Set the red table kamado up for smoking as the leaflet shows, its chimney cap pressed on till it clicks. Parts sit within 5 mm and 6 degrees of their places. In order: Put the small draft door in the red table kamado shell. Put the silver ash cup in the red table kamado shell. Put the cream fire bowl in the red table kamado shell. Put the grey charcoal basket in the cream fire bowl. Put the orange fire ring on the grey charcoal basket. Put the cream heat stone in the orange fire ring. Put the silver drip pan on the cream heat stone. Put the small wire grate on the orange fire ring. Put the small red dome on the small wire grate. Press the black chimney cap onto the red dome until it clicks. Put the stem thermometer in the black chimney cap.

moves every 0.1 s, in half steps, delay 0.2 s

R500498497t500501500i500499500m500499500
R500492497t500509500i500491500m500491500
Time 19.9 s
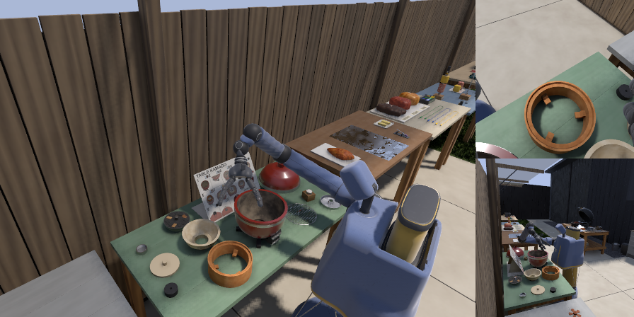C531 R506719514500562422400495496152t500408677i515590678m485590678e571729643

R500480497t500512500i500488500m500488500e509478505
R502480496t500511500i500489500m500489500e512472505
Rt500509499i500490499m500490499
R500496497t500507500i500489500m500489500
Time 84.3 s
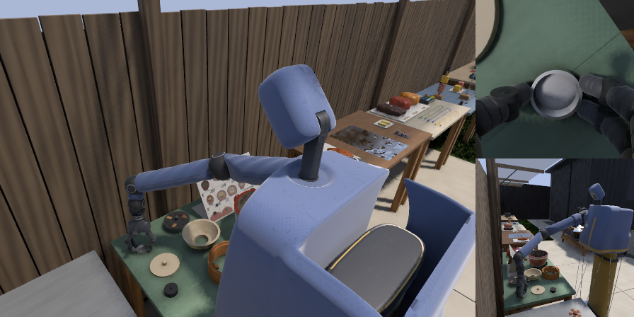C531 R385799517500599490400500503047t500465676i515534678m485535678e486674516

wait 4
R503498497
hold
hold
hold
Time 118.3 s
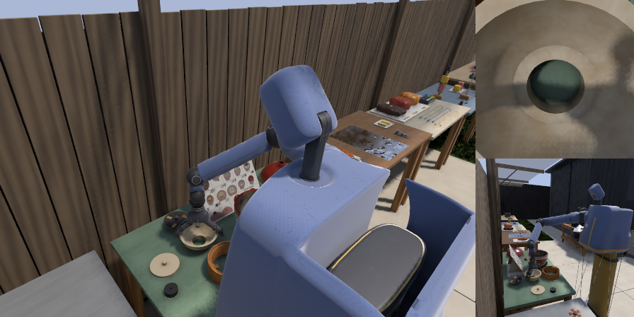C531 R455791532501600498400501497152t500381657i515617661m485617661e548655555

Rt500505505i500494503m500494503
Ri500494503m500501500
Rt500506505i500500499m500502499
Rt500506505i500502499
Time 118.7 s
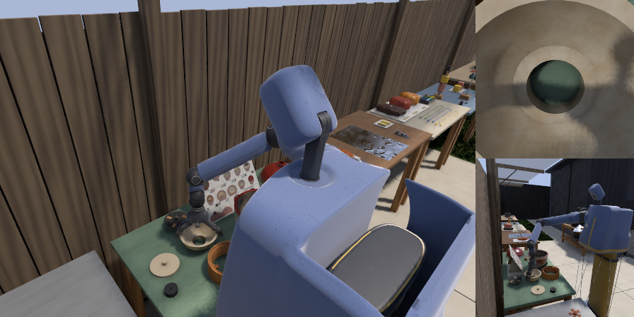C531 R455791532501600498400501497152t500385660i515613663m485614662e548655555

Rt500501500i500499500
Rt500503502i500495503m500496503
Ri500494504
Rt500503502m500495503
Rm500497502
hold
Rm500499501
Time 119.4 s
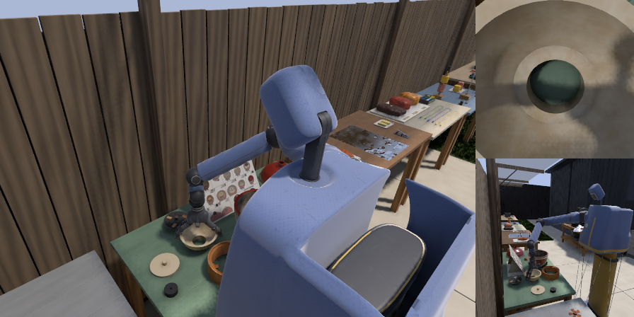C531 R455791532501600498400501497152t500388663i515611664m485616662e548655555

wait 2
R500496497
R500494497
R500494497
R502494499m500498501
R502492499i500496502
R500492497
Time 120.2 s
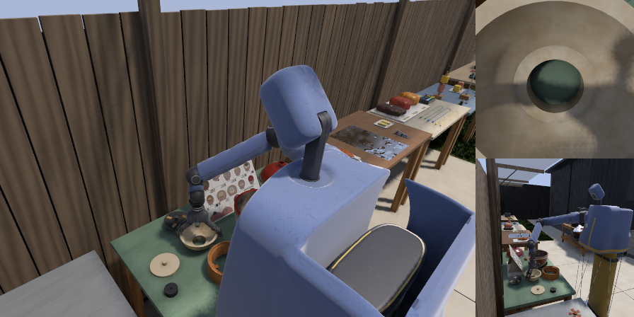C531 R455791532501600498400501497152t500389663i515610665m485615662e548655555

R500492497i500496502m500499501
R500492497t500502501m500499501
R500492497t500503502i500496502m500498501
R500490497m500498501
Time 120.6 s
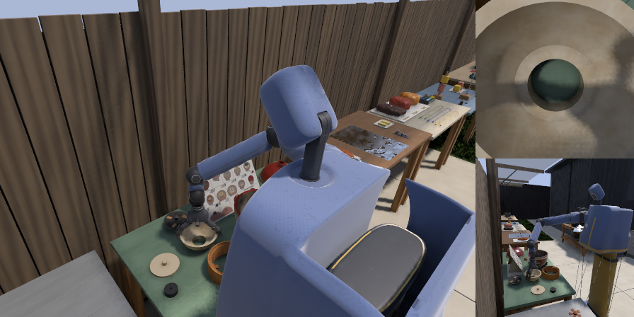C531 R455790532501600498400501497152t500390664i515609665m485613663e548654555

R500490497t500503502i500496502m500497501
R500492497t500503502i500495503m500497502
R500494497t500505503i500494504m500496502
Rt500505503i500493504m500496502
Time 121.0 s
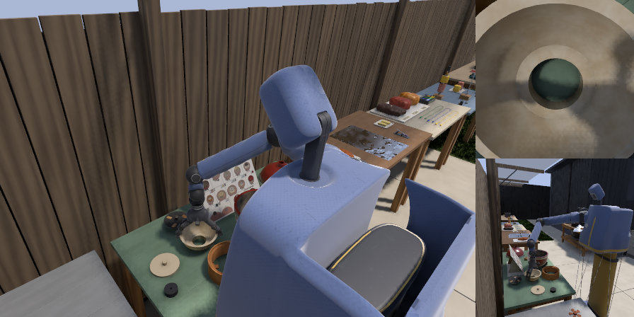C531 R455789532501600498400501497152t500392665i515607666m485611664e548654555

Rt500506504i500493505m500495503
Rt500507504i500492505m500495503
Rt500505503i500494503m500496502
R500498497503500503500t500502501i500498501m500499501
R500498497502500506500t500499499i500501499m500501499
R502502499t500498498i500503498m500503498
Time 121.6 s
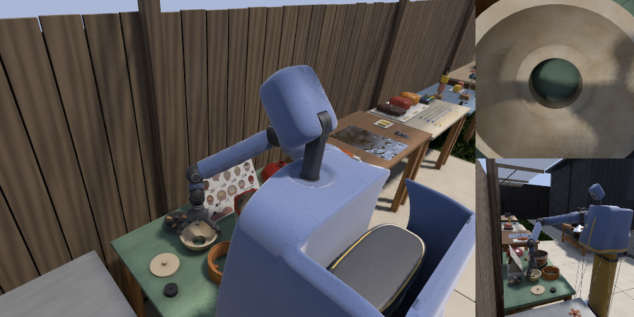C531 R455788532501600499400501497152t500392666i515607667m485609666e549654555

R502506499t500496497i500504497m500504497
R500508497t500495496i500505497m500505497
R499510498i500504498m500505498
Rt500497497i500504498
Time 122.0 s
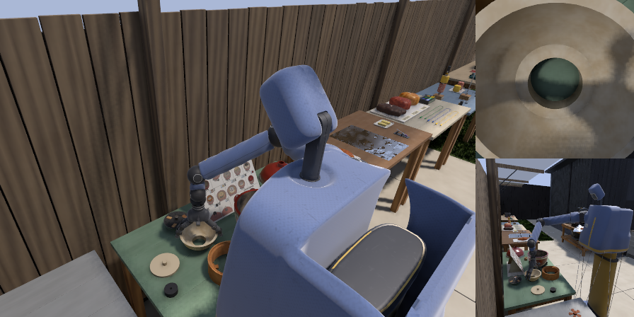C531 R455789532499600499400499497152t500389663i515610664m485612663e550655556

R499500496t500497497i500503498
Rt500497498
Ri500502499
hold
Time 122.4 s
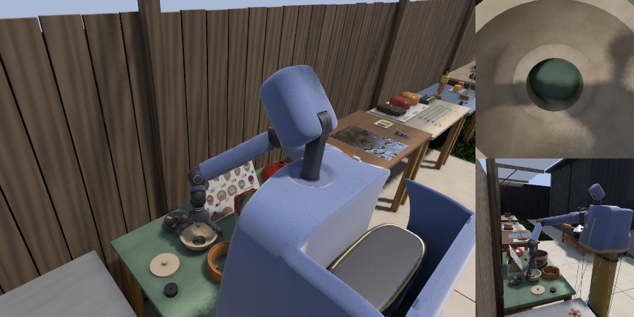C531 R455791532498600499400498497152t500385659i515615662m485617662e550655555

Rt500503502i500498502m500496502
Rt500511509i500489508m500488508
Rt500521515i500481513m500480513
Rt500522515i500478514m500479513
Ri500487509m500481512
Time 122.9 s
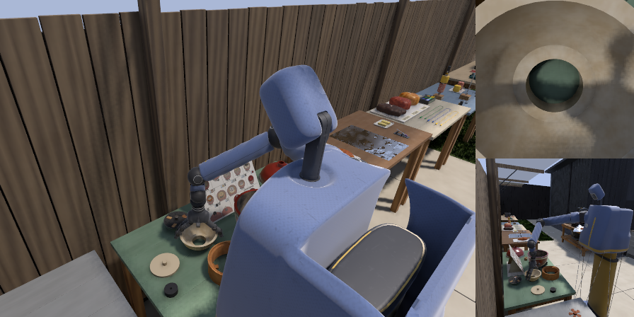C531 R455791532498600499400498497152t500389664i515610666m485611665e550655555

Rt500520512i500483510m500479512
Rt500524514i500477512m500475514
Rt500528515i500472514m500473514
R500504497t500532517i500468516m500468516
R500502497t500536518i500464516m500463517
R500500497t500540519i500460517m500458518
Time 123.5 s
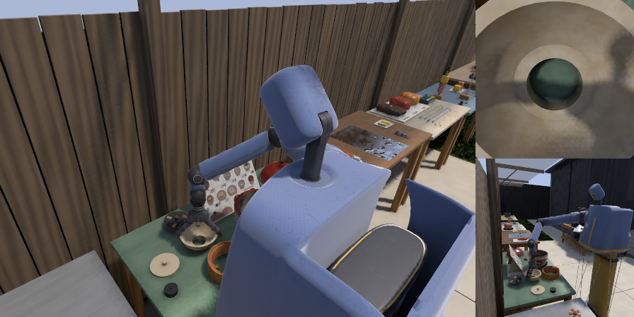C531 R455790532499600499400499497152t500390665i515610668m485612666e550655555

R500498497t500544519i500455518m500453519
R500496497t500548520i500451518m500449520
R500494497t500550520i500447519m500445520
Ri500443519m500440520
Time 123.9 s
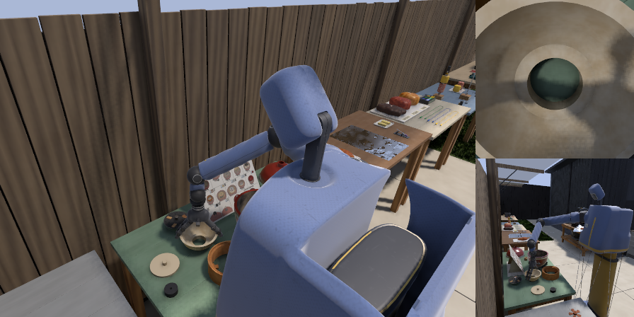C531 R455789532499600499400499497152t500390666i515610668m485611667e550655555

R500492497t500549520i500439519m500436520
R500490497i500436519m500434520
R500488497i500434518m500434519
R500486497i500434517m500433518
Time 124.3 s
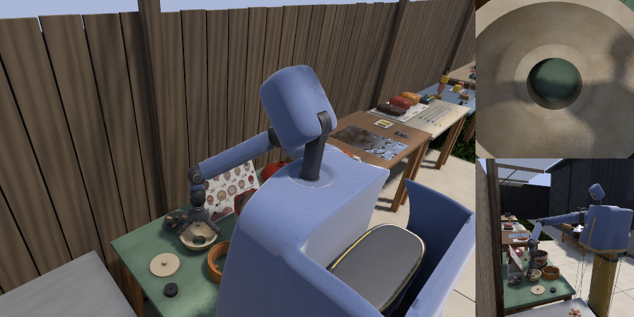C531 R455789532499600499400499497152t500390666i515608669m485609668e550655556

R502490496i500435516m500434517
R505502496i500441513
R515522496t500544516
Rt500494499i500480502m500479502
